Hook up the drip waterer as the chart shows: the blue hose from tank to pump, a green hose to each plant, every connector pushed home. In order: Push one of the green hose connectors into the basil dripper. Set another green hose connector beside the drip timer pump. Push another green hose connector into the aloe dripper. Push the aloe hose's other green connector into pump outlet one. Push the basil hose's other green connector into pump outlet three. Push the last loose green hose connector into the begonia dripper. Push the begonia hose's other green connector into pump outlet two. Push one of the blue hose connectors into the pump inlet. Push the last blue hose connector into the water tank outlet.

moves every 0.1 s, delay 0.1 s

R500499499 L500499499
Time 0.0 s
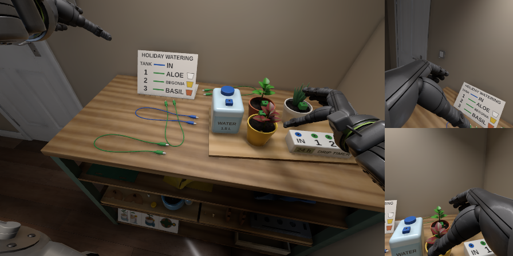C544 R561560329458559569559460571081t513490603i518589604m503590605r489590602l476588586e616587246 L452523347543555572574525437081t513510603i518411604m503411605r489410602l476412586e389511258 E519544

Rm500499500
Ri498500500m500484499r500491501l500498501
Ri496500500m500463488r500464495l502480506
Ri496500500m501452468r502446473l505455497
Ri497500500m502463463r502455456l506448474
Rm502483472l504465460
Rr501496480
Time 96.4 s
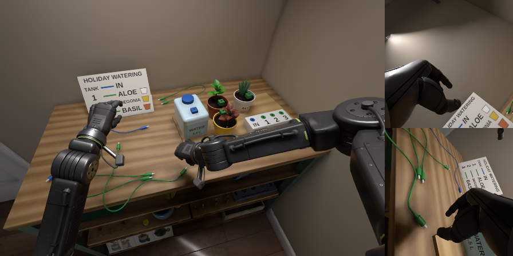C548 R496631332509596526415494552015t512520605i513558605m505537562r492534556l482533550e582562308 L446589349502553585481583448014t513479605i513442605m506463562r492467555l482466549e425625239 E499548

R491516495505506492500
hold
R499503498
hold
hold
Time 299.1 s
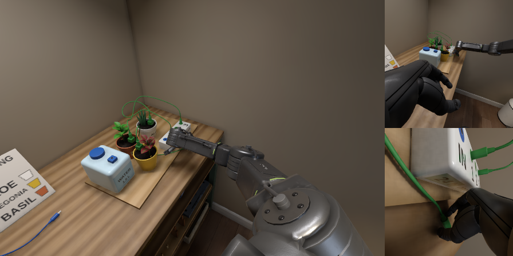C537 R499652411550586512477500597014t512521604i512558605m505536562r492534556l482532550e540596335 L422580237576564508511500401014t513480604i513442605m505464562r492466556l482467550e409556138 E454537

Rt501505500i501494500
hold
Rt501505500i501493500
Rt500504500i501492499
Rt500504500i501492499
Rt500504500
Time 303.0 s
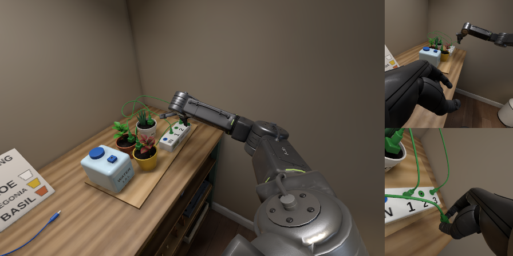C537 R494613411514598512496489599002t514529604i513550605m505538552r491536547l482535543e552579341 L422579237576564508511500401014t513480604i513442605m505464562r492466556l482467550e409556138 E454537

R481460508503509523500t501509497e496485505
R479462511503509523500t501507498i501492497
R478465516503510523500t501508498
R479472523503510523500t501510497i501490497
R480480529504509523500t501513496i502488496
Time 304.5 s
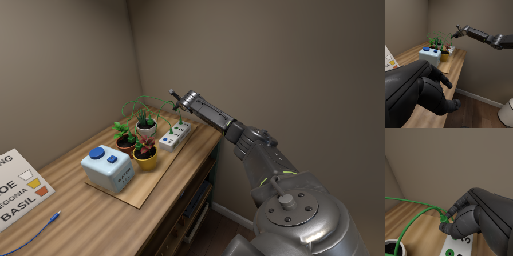C537 R481611435436569534544497590003t513529604i513550606m505538552r491536547l482535543e546585340 L422580237576564508511500401014t513480604i513442605m505464562r492466556l482467550e409556138 E454537

R504525499i501493498m500500502l500499501
Rt501505498i501494498r500499502
Ri501495499m500500503r500499502l501499502
R501500499t501506498i501495498
Rt501509498i501493498
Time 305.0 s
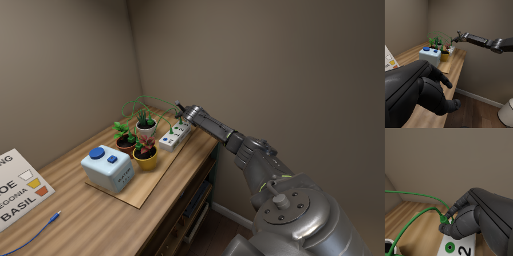C537 R483621436431561538548500588004t513527604i513550606m505538554r492535549l482534544e546591337 L422580237576564508511500401014t513480604i513442605m505464562r492466556l482467550e409556138 E454537

Rt501508498
R498504497501501501500t501510497i501491497m500500499r500501499l500500499
R494512492502503503500m500500498
R492519490503504503500t501508498r500501498
R494522492
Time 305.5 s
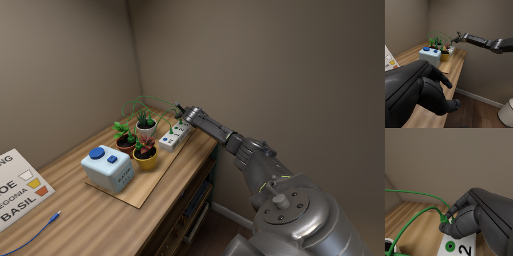C537 R482622435431560539549500587003t513529604i513550606m505538555r492536549l482534544e546592337 L422580237576564508511500401014t513480604i513442605m505464562r492466556l482467550e409556138 E454537

R497519495
R500514498
R500509499i501492498
Ri501493498
hold
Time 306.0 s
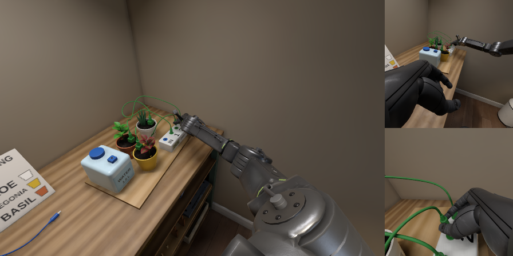C537 R481629434431558542551499586003t513528604i513550606m505538554r492536548l482534544e543597334 L422580237576564508511500401014t513480604i513442605m505464562r492466556l482467550e409556138 E454537

Rt500507498r500500501
Ri501493498m500500501
Rt500506498i501494498r500499501l500500501
R501499498r500499501
R501501498m500499501
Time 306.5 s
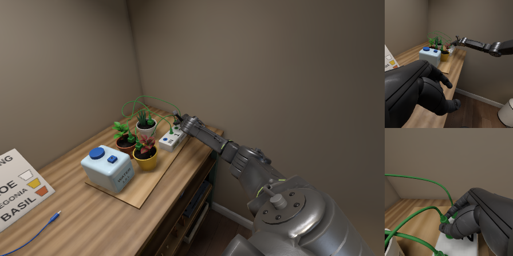C537 R481630434431558542551499586003t513528604i513550606m506538555r492536549l482534544e543597334 L422580237576564508511500401014t513480604i513442605m505464562r492466556l482467550e409556138 E454537

R501503497t501507498i501493498
R501505498t501508498i501492498
R501505498t501509497i501491497m500500499r500501499
R501505499l500500499
hold
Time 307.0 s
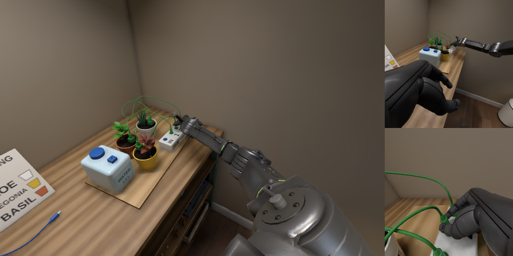C537 R481631433431558542551499586003t513528604i513550606m506537556r492535549l482534545e543598334 L422580237576564508511500401014t513480604i513442605m505464562r492466556l482467550e409556138 E454537

R502502499t501508498i501492498m500501499
R503501498t501510497i501491497
R503501498m500501499r500500499l500501499
R503501498i502489497m500500499
Rt501512496i502488496
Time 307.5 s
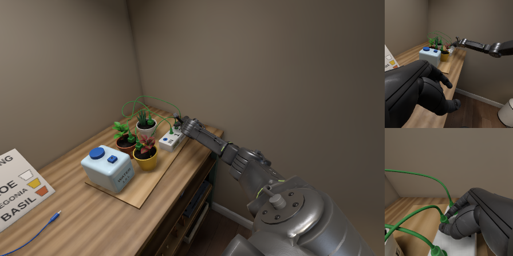C537 R481632433431558542551499586003t513528604i513550606m506538554r492536548l482534544e543598334 L422580237576564508511500401014t513480604i513442605m505464562r492466556l482467550e409556138 E454537

Rt501514495i503486495m500500499
Rt500515495
Rt501518494i503483493
Rt502526488i503474487
Rt503528486i504472485
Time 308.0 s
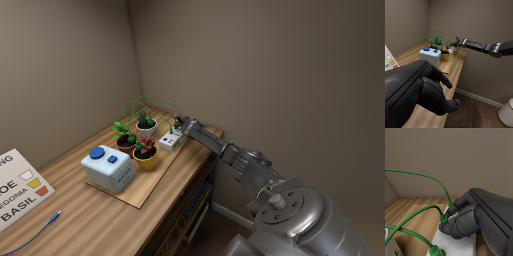C537 R481632433431558542551499586003t514529604i515549606m506538553r492536548l481535543e543598333 L422580237576564508511500401014t513480604i513442605m505464562r492466556l482467550e409556138 E454537

Rt502526488i502474487
Rt503528487i504472485
hold
Rt504528486r499501499
hold
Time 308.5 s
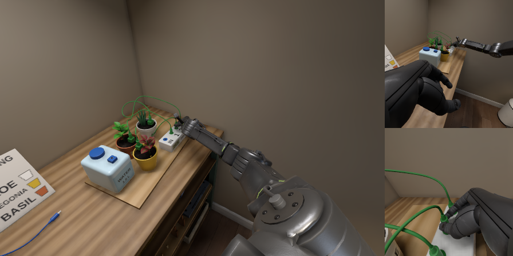C537 R481632433431558542551499586002t513530604i513549606m506538553r492536548l481535543e543598333 L422580237576564508511500401014t513480604i513442605m505464562r492466556l482467550e409556138 E454537

hold
R500501499502500499500
R500503498505500497500
R500504498506500496500
R500505498505500497500t503527487
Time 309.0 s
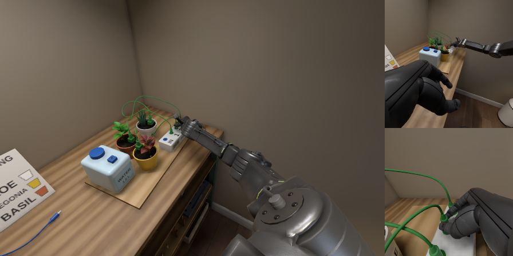C537 R481632433432558544551496586002t514530604i513550606m506538553r491537547l481535543e543599333 L422580237576564508511500401014t513480604i513442605m505464562r492466556l482467550e409556138 E454537

R500505499503500498500
hold
hold
hold
Rt501527487
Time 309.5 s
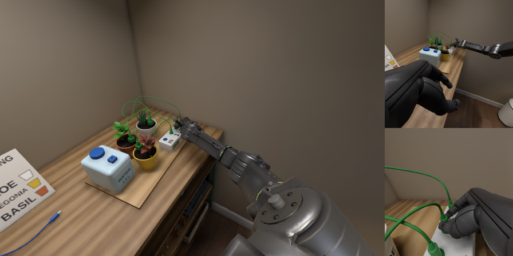C537 R481633433433558546551491585002t515530604i513550606m506538553r491537547l481535543e542600332 L422580237576564508511500401014t513480604i513442605m505464562r492466556l482467550e409556139 E454537

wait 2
R501503500
R501504500
R501505500
R500506500500500499500
hold
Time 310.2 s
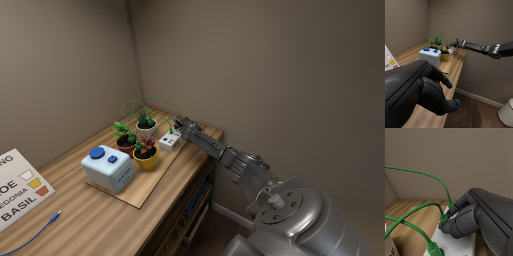C537 R481633433433558546551491585002t515530604i513550606m506538553r491537547l481535543e542600332 L422580237576564508511500401014t513480604i513442605m505464562r492466556l482467550e409556139 E454537

Rt500527487
R501505500500500500500
hold
hold
hold
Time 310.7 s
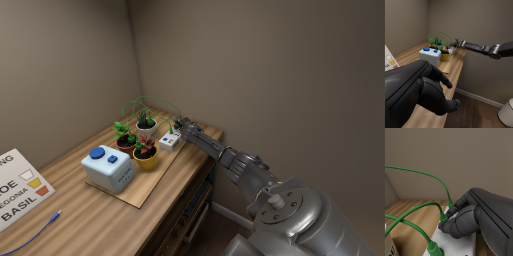C537 R481634433433558547551490585002t515530604i513549606m506538553r491537547l481535543e542601332 L421580237576564508511500401014t513480604i513442605m505464562r492466556l482467550e409556139 E454537

R501506500
R501507500t498527487i505471484
R501508500
R500509500
hold
hold
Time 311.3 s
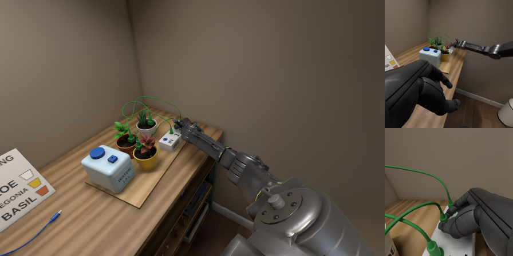C537 R481634434433557547551490585002t515530604i514549606m506538553r491537547l481535543e541601333 L421580237576564508511500401014t513480604i513442605m505464562r492466556l482467550e409556139 E454537

hold
R501509501
R502511501
hold
hold
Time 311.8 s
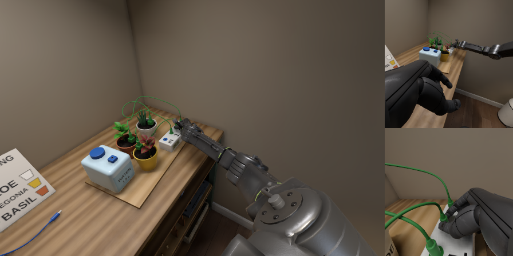C537 R481635433433557547551490585002t515530604i514549606m506538553r491537547l481535543e541601332 L421580237576564508511500401014t513480604i513442605m505464562r492466556l482467550e409556139 E454537

hold
hold
R501505500497500500500t498520491i503477489
R501503500495500502500t499507498i501492498
R501500500493500503500t500501500i500499500
